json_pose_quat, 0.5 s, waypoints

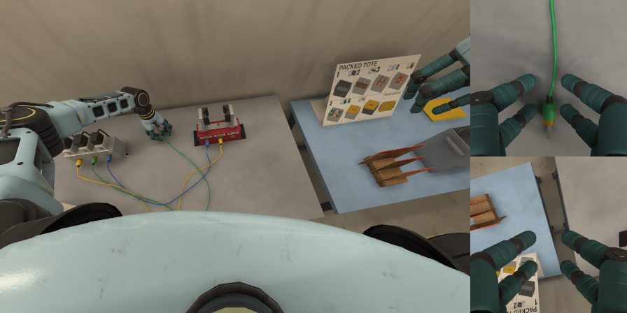R 381 -360 1269, 0 0 -100, 0 100 0, 24, tips 19 -20 131, 19 20 131, -19 20 131, -19 -20 131. L 508 379 873, -3 -4 -100, -74 67 0, 24, tips 19 20 131, 19 -20 131, -19 -21 131, -19 21 131. Base. Camera 115 4 1508, 43 3 -90, 7 -100 0
{"right": {"position": [0.381, -0.360, 1.269], "rotation": [0.001, 0.000, -1.000, 0.000], "gripper": 0.024, "thumb": [0.019, -0.020, 0.131], "index": [0.019, 0.020, 0.131], "middle": [-0.019, 0.020, 0.131], "ring": [-0.019, -0.020, 0.131]}, "left": {"position": [0.508, 0.379, 0.873], "rotation": [0.023, 0.404, -0.915, 0.011], "gripper": 0.024, "thumb": [0.019, 0.020, 0.131], "index": [0.019, -0.020, 0.131], "middle": [-0.019, -0.021, 0.131], "ring": [-0.019, 0.021, 0.131]}, "base": [0.000, 0.000, 0.000]}

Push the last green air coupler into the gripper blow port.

{"right": {"thumb": [0.019, -0.019, 0.130], "index": [0.019, 0.020, 0.132], "middle": [-0.019, 0.020, 0.132], "ring": [-0.019, -0.020, 0.132]}, "left": {"position": [0.508, 0.378, 0.864], "rotation": [0.024, 0.404, -0.915, 0.009], "middle": [-0.019, -0.020, 0.131]}, "base": [0.000, 0.000, -0.001]}
